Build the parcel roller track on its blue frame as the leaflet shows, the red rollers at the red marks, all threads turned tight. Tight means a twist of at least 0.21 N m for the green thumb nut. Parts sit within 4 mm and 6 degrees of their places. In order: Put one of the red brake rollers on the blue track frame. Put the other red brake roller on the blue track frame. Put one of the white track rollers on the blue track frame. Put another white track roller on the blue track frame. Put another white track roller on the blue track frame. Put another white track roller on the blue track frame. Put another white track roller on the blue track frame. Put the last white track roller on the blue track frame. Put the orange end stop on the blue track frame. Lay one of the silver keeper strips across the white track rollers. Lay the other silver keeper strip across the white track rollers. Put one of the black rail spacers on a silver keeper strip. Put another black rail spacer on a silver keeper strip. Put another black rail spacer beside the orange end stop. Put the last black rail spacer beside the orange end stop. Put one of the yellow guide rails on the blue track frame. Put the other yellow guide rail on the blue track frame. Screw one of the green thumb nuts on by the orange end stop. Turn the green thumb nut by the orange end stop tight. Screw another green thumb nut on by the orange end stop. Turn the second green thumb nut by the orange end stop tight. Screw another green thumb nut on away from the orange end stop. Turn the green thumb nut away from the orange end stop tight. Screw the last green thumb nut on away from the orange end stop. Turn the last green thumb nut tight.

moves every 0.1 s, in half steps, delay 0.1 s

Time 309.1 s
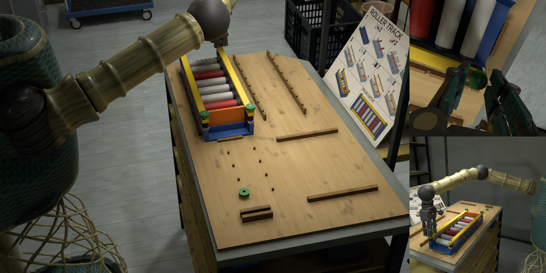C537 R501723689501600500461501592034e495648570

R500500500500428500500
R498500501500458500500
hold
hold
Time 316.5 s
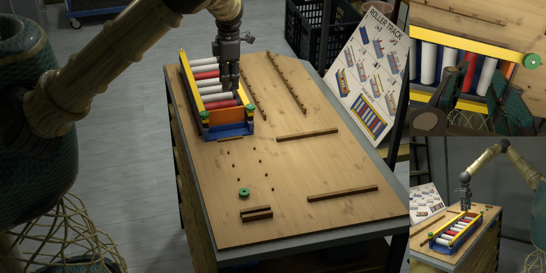C537 R509715595498600499520499402040e488598493

R506520395499472498500e502522399
R507520396497472499500e498526400
R509522396498472501500e495530399
R509524396498472501500e491534398
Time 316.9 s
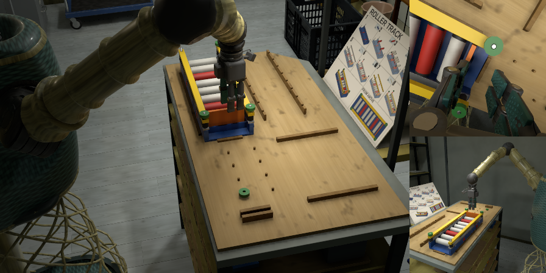C537 R510720572499600499541499409040e487604470

R509524396498472501500e487536395
R507524396498472501500e484542397
R507522396498472501500e477544397
R509526396497472499500e473550397
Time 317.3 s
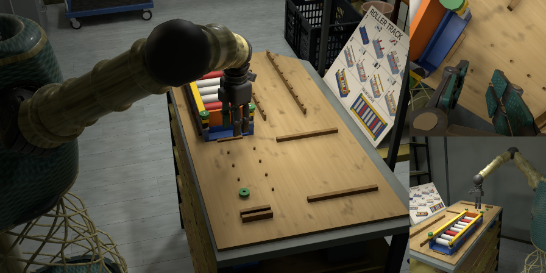C537 R512725549498600499559500420040e483613446

R509526396499472498500e469556396
R510528398498474501500e467562397
R508528398498474501500
R509530400497474499500
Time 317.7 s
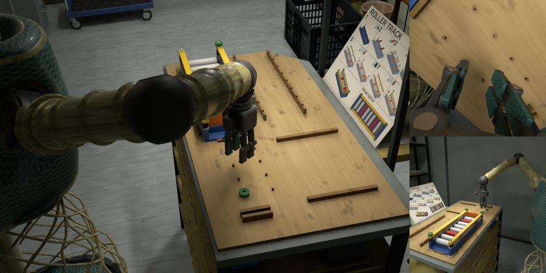C537 R513731527498600499575501434040e476628423

R508528409497476499500e457570416
R507524424497480499500e462570429
R505520447497486499500
R503516469498492501500
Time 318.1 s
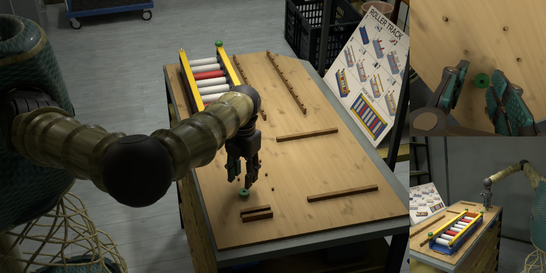C537 R515737510499600499584500446040e467643407

R501508487498496501500
hold
R500498500
R500500500
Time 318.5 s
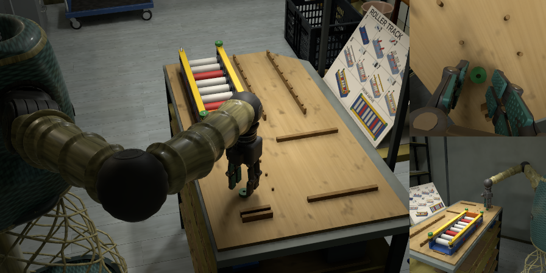C537 R515738509499600498585500447040e466644406

hold
R500508500
R500518500499498498500
R500526500
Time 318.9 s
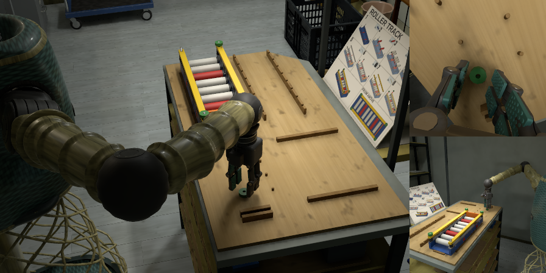C537 R515740508499600498585500448040e467644406

R500528500
R500520500e506514498
Re502514495
hold
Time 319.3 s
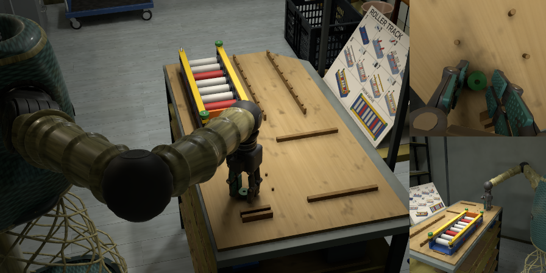C537 R515745508499600498586500448040e468646407

hold
R499498503500500500460
hold
hold
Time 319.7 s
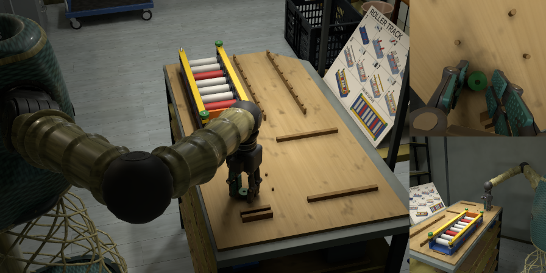C537 R515744508499600498585500448028e468646406

hold
hold
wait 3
R500488500
R499474503
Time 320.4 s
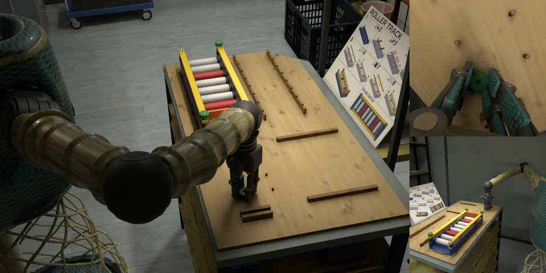C537 R515744508499600498585500448025e468646406

R497456510500498500500
R493440520500494500500
R486434546500486500500
R478436571500478500500e523430553
